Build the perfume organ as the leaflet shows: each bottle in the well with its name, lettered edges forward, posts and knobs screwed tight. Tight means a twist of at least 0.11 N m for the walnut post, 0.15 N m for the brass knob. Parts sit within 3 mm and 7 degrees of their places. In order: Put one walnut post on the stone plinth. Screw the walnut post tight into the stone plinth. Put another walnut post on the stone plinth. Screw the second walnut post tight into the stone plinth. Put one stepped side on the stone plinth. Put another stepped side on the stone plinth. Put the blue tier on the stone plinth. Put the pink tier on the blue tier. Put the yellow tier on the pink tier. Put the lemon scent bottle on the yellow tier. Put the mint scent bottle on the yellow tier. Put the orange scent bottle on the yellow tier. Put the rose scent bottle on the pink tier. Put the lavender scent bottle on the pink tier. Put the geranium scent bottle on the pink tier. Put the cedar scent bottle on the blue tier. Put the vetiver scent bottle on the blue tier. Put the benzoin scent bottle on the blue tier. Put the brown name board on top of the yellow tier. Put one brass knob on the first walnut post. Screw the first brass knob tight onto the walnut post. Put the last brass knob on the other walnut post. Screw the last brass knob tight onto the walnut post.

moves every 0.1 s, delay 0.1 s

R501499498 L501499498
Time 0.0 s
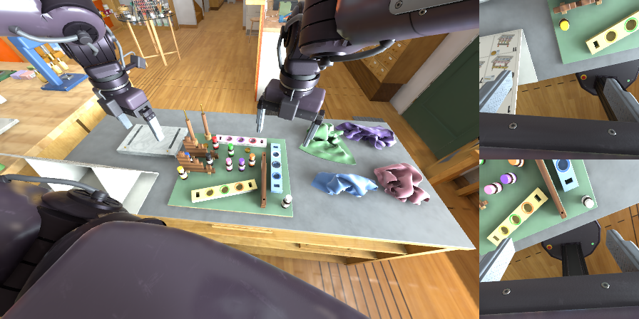C553 R524574324500600500591500459110e552485245 L428580334500600500591500459110e395499266

R501498498 L501497498
R500493498e499495502 L500493498e501493502
R500486499e499488503 L500487499e500487503
R500481499e499482502 L501481498e500482503
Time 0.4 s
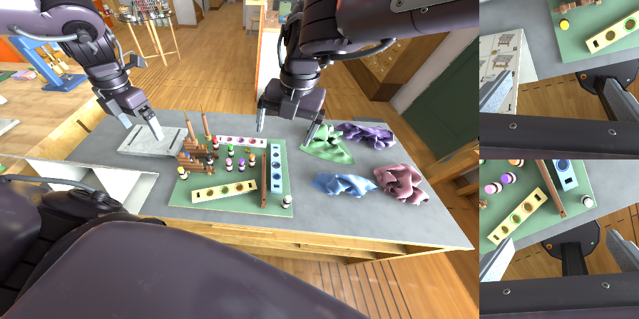C553 R524574323500600500591500459110e551486245 L428580333500600500591500459110e395499266

R501477498e499480501 L501476498e501479502
R501474498e499479500 L500473498e502477501
R501475498e499480501 L500474498e502477501
R500478498e499480502 L501478499e501479502
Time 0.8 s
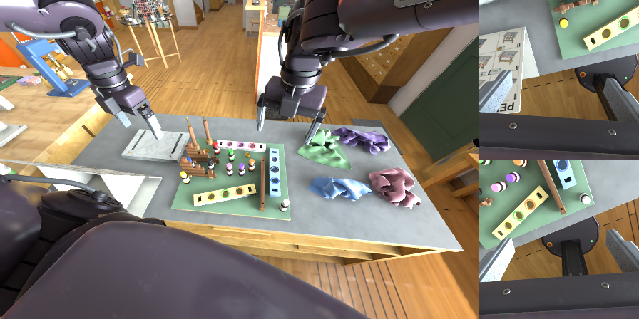C553 R524572324500600500591500459110e551486245 L428578333500600500591500459110e396500265

R500479499e499481502 L501479499e501479503
R500479499e499481502 L500479499e501480502
R501481499e499481502 L500481499e500480502
R501481498e499481502 L501481498e500480503
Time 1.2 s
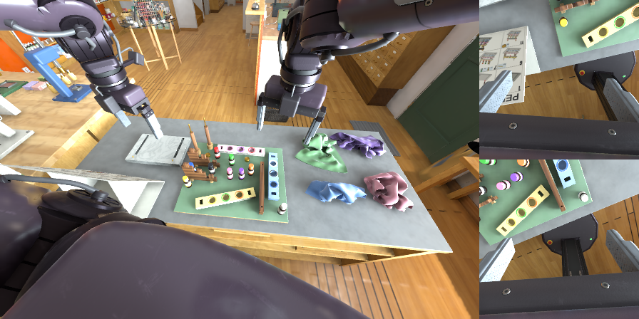C553 R524572324500600500591500459110e551486244 L428578334500600500591500459110e396499265

R501479498e499481502 L501478498e501480502
R501479498e499481502 L501479498e501480502
R501479498e499481502 L500480498e500480502
R501480498e499481503 L500480498e500480503
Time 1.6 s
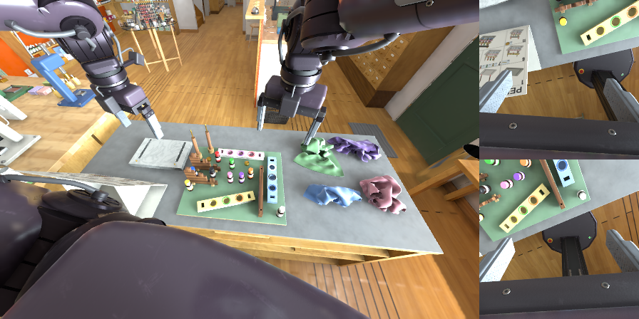C553 R524572324500600500591500459110e551486244 L428578334500600500591500459110e396499265

R500480499e499481503 L501479498e500480503
R500481498e499481503 L501481498e500480503
R501485498e500482504 L501485498e499481504
R501492498e500489504 L501491498e499488504
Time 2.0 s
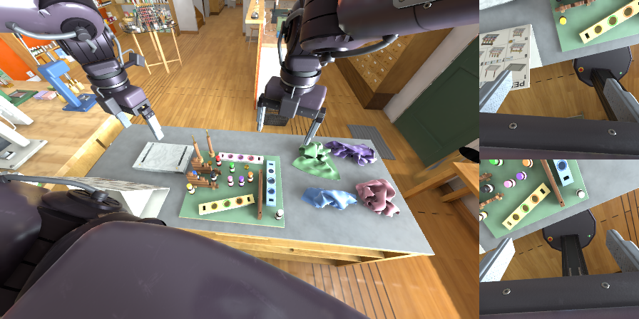C553 R524573324500600500591500459110e551486245 L428579333500600500591500459110e396500265

hold
L500499499
hold
hold
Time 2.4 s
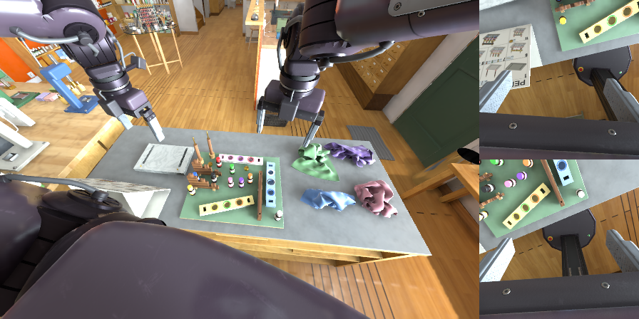C553 R524574324500600500591500459110e552485245 L428580334500600500591500459110e395499266

hold
B499502497
B496507488
B490515475
B485524461
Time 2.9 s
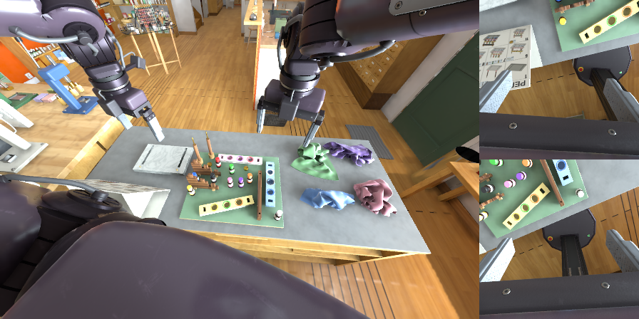C553 R524574323500600500591500459110e551485245 L428580333500600500591500459110e394499266

B481531449
B479537440
B477541433
B475543430
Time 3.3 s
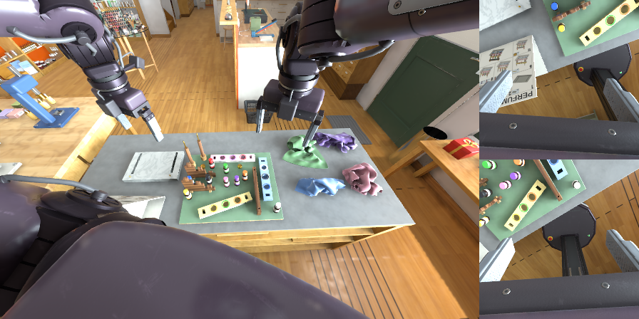C553 R524574323500600500591500459110e551485245 L428580333500600500591500459110e394499266

B475544429
B476543430
B478540435
B480535443
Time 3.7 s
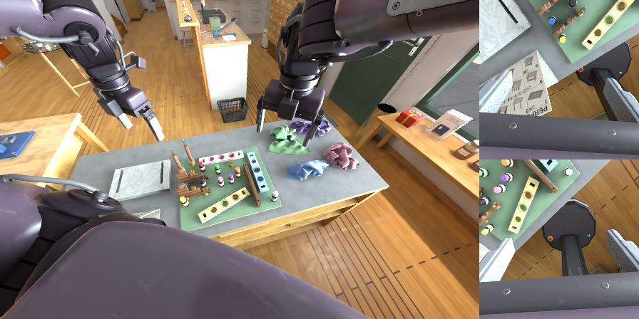C553 R524574324500600500591500459110e552485246 L428580334500600500591500459110e396499266

B484528453
B488520465
B492512479
B497505492
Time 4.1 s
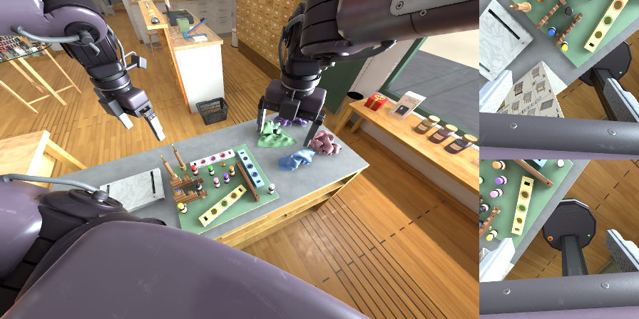C553 R525574324500600500591500459110e553485245 L429580334500600500591500459110e397499267

hold
hold
hold
hold
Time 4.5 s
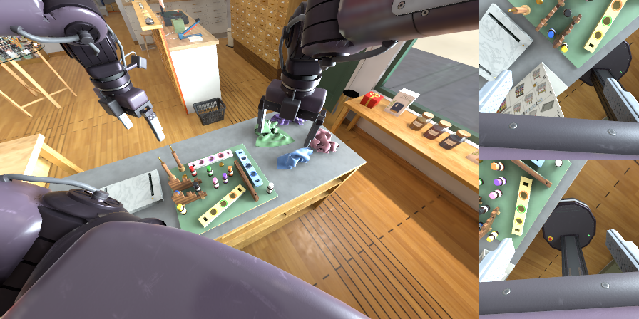C553 R525574324500600500591500459110e552485245 L429580334499600500591500459110e395499266

hold
hold
R500501499
R498502500501500501500
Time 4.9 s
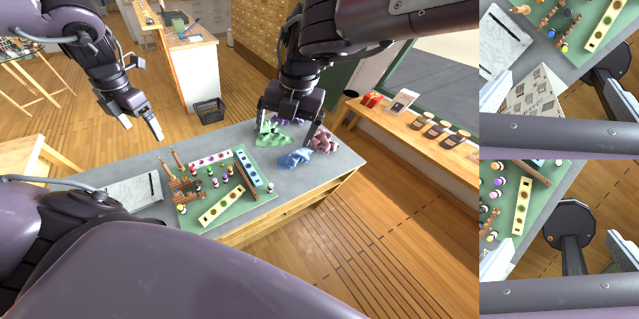C553 R524574323500600500591500459110e552485245 L428580334500600500591500459110e395499266

R494504501502500502500
R489505502503499503500
R485506502503499504500e507506510
R482507502504500504500e509507512
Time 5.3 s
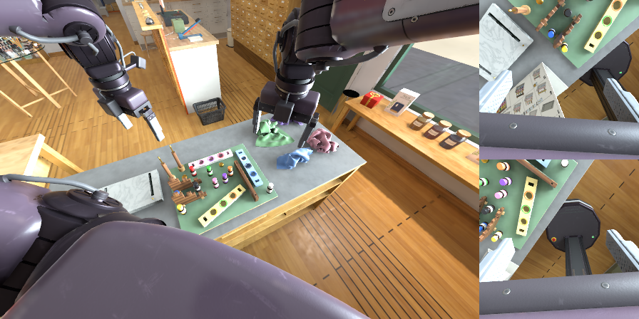C553 R521576325498600502591503459110e552486246 L428580334500600500591500459110e395499266

R479508503505500505500e509508512
R477507504505500506500e509509512
R474506504505500507500e510510513
R472505504506501508500e512511515 L501499498
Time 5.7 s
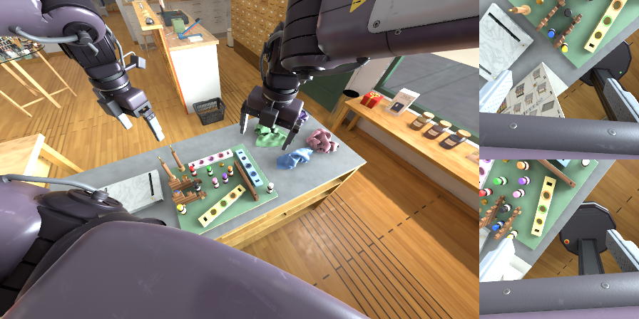C553 R512580327490599509591513460110e557489251 L428580334500600500591500459110e395499266

R470505503507502509500e514513516
R469504502506502510500e514516516
R469503501505503511500e514518517
R471503499504505512500e516520518
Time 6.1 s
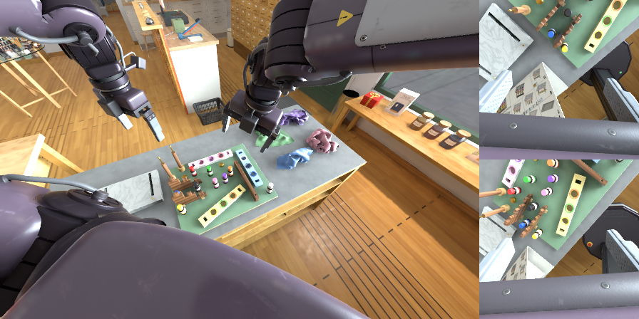C553 R498582329477596518587528460110e563494257 L428580333500600500591500459110e395499266

R473504496502506512500e516522519
R475505495501506512500e515525519
R476505494500507512500e515528518
R477504493498509513500e515531518
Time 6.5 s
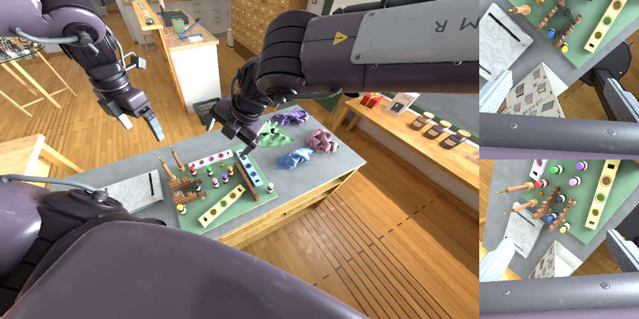C553 R485584329462590524577544454110e570504265 L428580333500600500591500459110e395499266

R479501494498510514500e516533516
R482499495498510514500e516535515
R484497496497511515500e516537513
R487494499497513515500e515539511
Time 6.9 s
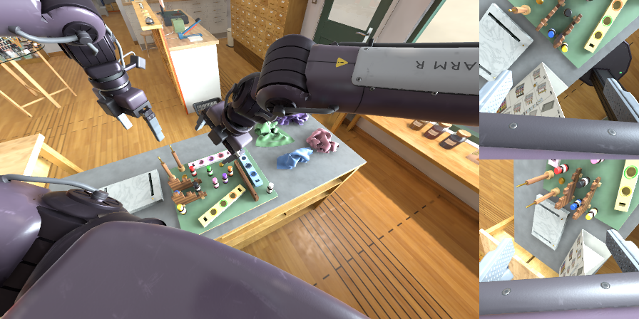C553 R476586326449581527559557442110e578518271 L428580333500600500591500459110e395499266

R491493500497515515500e514545510
R495493502495516516500e514545507
R498494502494516517500e514546503
R500495502492516517500e510546501
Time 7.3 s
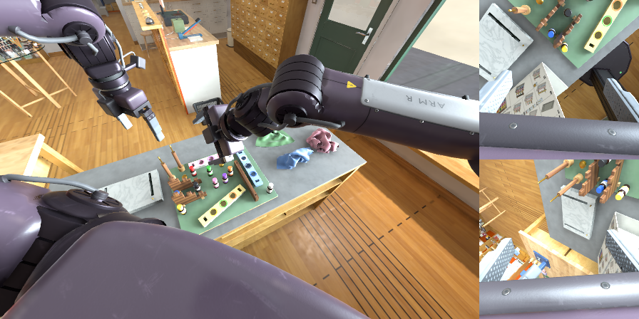C553 R471583327438570536529563428110e584536275 L428580333500600500591500459110e395499266

R502497501490517517500e509549499
R505499501489518518500e507550495
R509501502488518518500e506550491
R514503504487519518500e504550487
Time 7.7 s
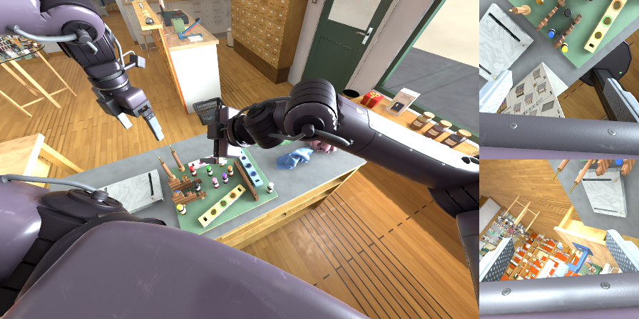C553 R472582329431558544492554416110e589557274 L428580333500600500591500459110e395499265

R518505505486520518500e502549484
R522508505486521517500e501547481
R526512506485522516500e498546478
R530516506485523516500e498544474
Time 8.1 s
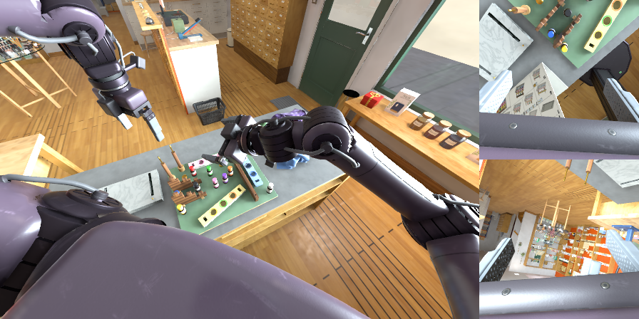C553 R480584332432549554454529416110e591579267 L428580333500600500591500459110e395499266

R533520504485523515500e497542470
R537525502485524514500e496540467
R540529499485524513500e495536464
R543532496484525512500e493533463
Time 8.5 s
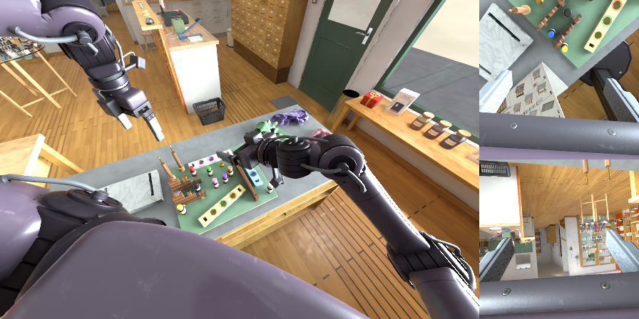C553 R494594334442549565424496435110e590598254 L428580333500600500591500459110e395499266

R544535492484525510500e492529462
R544539487484525509500e491526460
R544540483485526509500e491523459
R542538480485526510500e490519459
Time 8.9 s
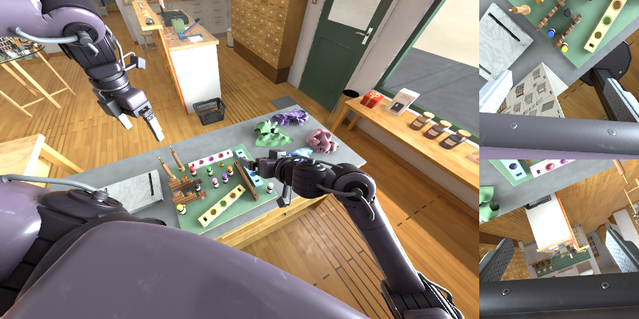C553 R513610331459558571409469473110e587612236 L428580334500600500591500459110e395499266

R538534479485528515500e488515459
R531526481486531522500e485513461
R525519485487535530500e483511463
R523514488488538535500e482508464
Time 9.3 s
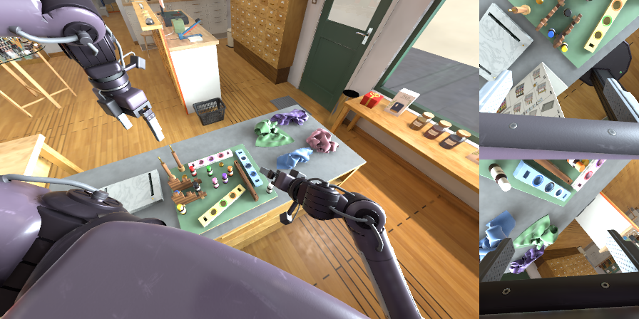C553 R529624324474566570414450515110e582619217 L428580334500600500591500459110e395499266

R524512489490539537500e482506464
R526512488491539536500e483504464
R529513486492539533500e483501465
R531514484493538531500e484498466
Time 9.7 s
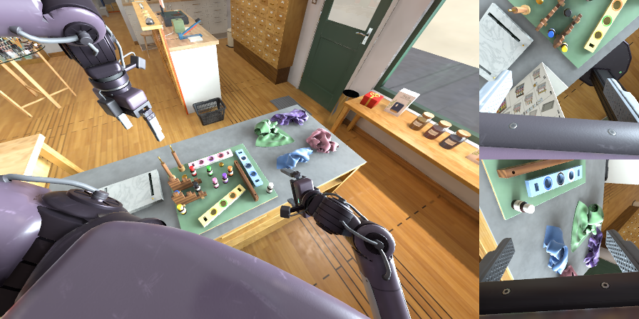C553 R541631318480566572483425564110e574622200 L428580334500600500591500459110e395499266

R532516481493536529500e485495468
R532515479494535527500e485493470
R532515478495534524500e486492471
R532516477496533522500e487492473
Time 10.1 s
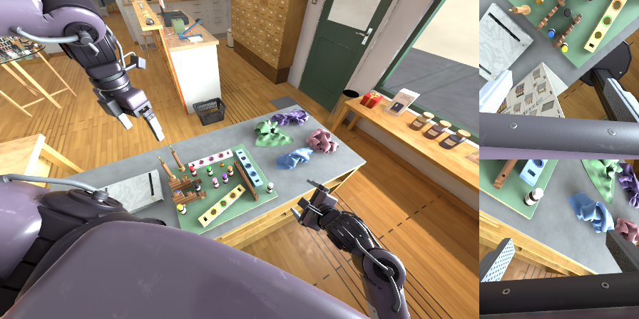C553 R555638311491568573553441561110e566620185 L428580334500600500591500459110e395499267

R531514475497531520500e488491474
R530513474498529518500e489489476
R529512474498527516500e490489479
R527511474498526514500e491489481
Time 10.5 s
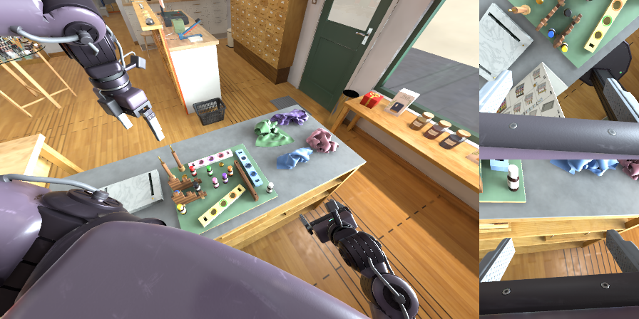C553 R568645300504571570590467528110e561616173 L428580334500600500591500459110e395499267

R525510475499524512500e492489482
R523508476499522510500e493489484
R520507477500520509500e494490486
R518506478500517507500e495491487
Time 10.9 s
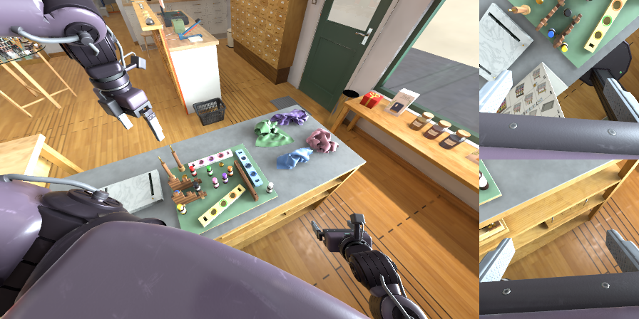C553 R580649290515574565599486492110e557611165 L428580334500600500591500459110e395499267

R516505480500515506500e495492489
R513503483500513505500e496492492
R511502486500511504500e497493493
R509502488501508503500e498494494
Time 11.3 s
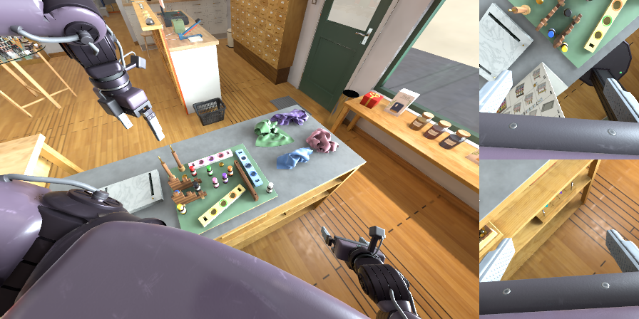C553 R586652281523576561595496469110e554607160 L428580334500600500591500459110e395499267

R507502491501506502500e498497496
R505501494500504501500e499499498
R502500496e500499499
hold
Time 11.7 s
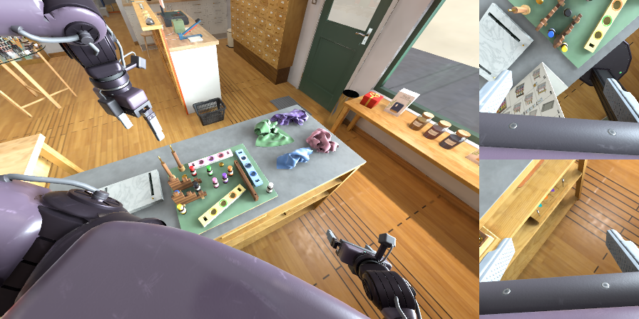C553 R590652278526576559591500459110e554605158 L428580334500600500591500459110e395499267

hold
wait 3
R501499498
hold
hold
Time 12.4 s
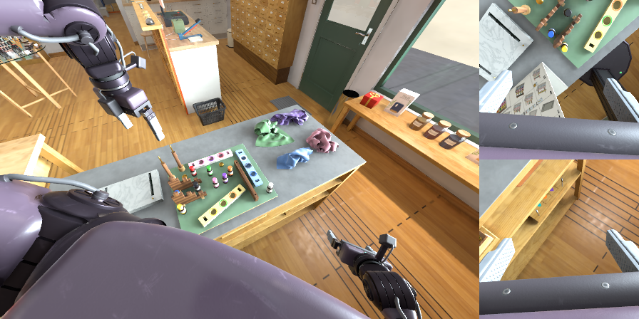C553 R590652277526577559591500459110e554605158 L428580334500600500591500459110e395499267

hold
L498503501500499500460
L495509504500497500460
R500500499 L492521508500494500460
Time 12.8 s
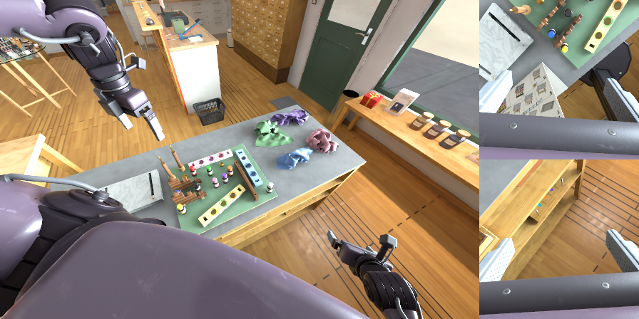C553 R590652277526577559591500459110e553605158 L428581335500600500592500460110e395499268

L488533512500492500460
L485540516500490500460
L483543518501488500460
L481544519501486500469e493519523
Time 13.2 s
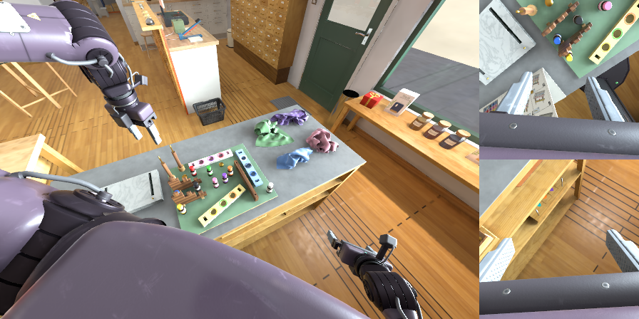C553 R590652277526577559591500459110e554605158 L422597341500600499596500473056e392504275

L481543519501486500500e495520524
L482543519501487500500e496523525
L482543520501487500500
L482543520501486501500
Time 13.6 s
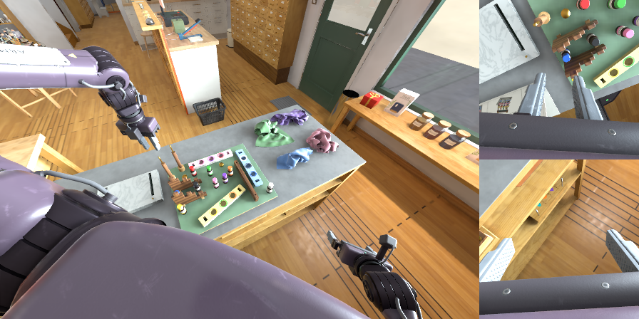C553 R590652277526577559591500459110e554605158 L413617350500600499600500494032e389514286

L483541519501486501500
L485536517501488500500
L487530514501491500500
L491521509501493500500
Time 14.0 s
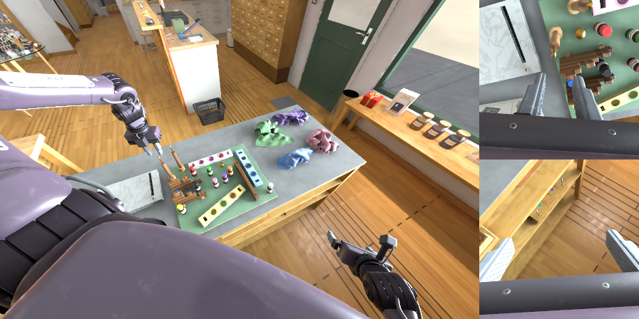C553 R590652277526577559591500459110e554605157 L406635358500600499599500513032e388527295

L494513505501495500500
L497505503
L500501500
hold
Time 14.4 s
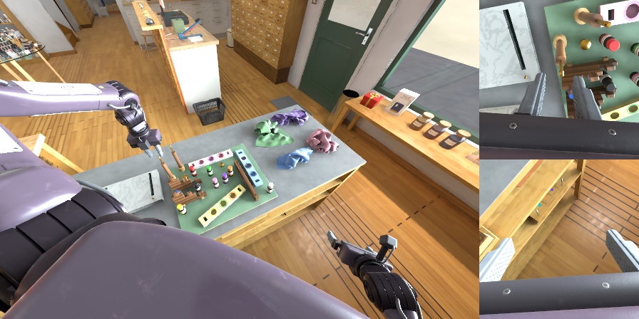C553 R590652277526577559591500459110e554604157 L404640361500600500598500519032e388532298

hold
L500499498
hold
L501498497
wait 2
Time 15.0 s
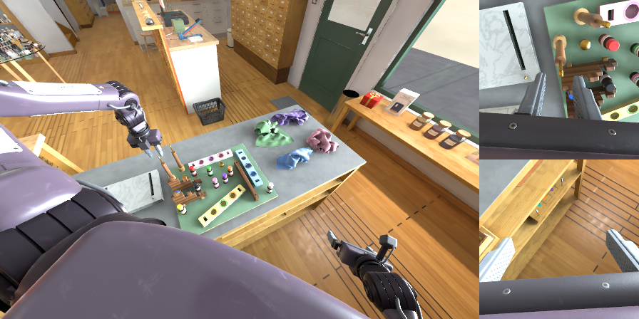C553 R590652277526577559591500459110e554605157 L404640361500600500598500518032e388532298

hold
L501508500
L501519501500499501500
L500527500
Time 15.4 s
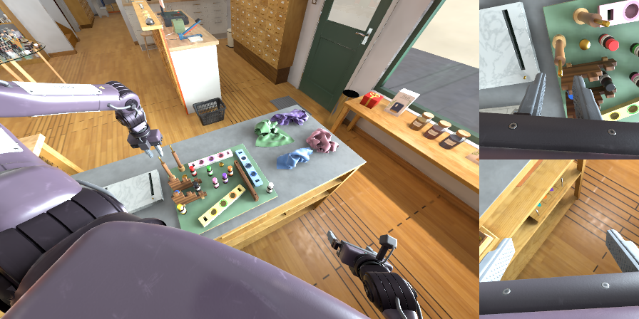C553 R590652277526577559591500459110e554604157 L404640361500600500598500518032e388533299

L500529500
L501529499
L501526499
L500521499
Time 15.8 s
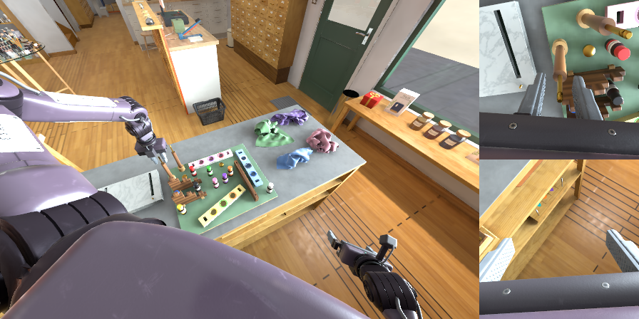C553 R590652277526577559591500459110e554604157 L404655362499600499598501519032e392537304

L500514499
L501507498
hold
hold
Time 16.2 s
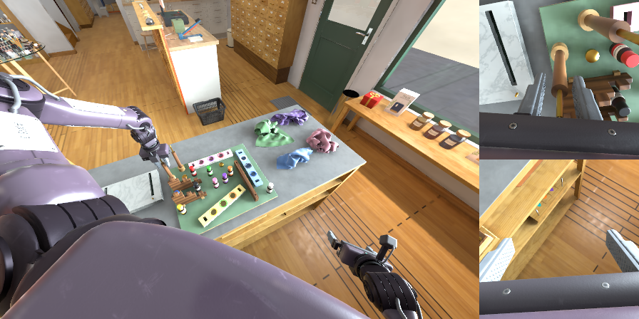C553 R590652277526577559591500459110e554604157 L404662362499600500598501519032e394540308

L500498499500500500468
hold
hold
hold
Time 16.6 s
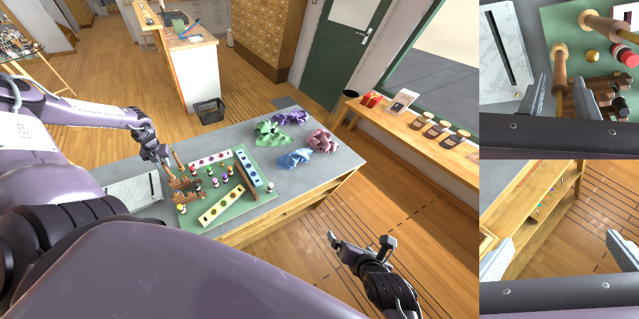C553 R590652277526577559591500459110e554604157 L404662362500600500598501519026e394540308

L500499498
hold
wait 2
L501489498
L500478498e495490492
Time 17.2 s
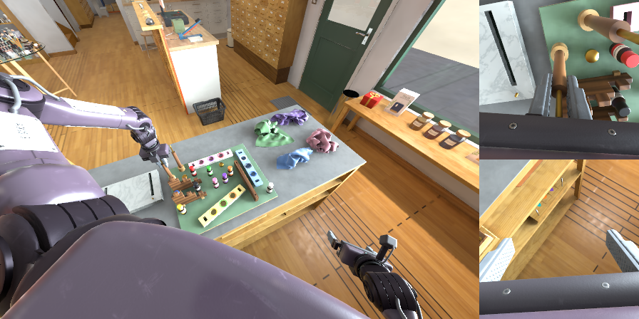C553 R590652277526577559591500459110e554604157 L404662362500600500598500519016e394540308

L500472498
L498470497
L491473491500499500500e488493482
L482478484500498500500e490486481
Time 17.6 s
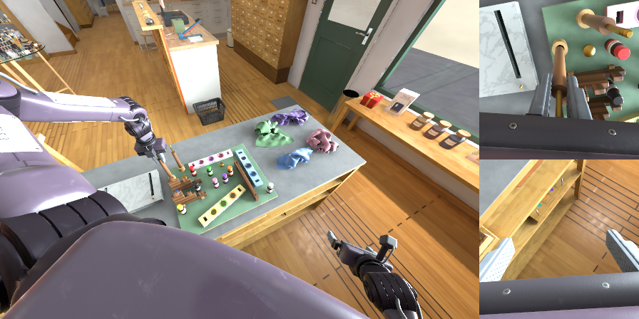C553 R590652277526577559591500459110e554604157 L404651361500600500598500519016e390536302

L474485478500498500500e492481480
L469490475500497500500e495479481
L466495470500496500500e497479482
L462497467500496500500e499479482
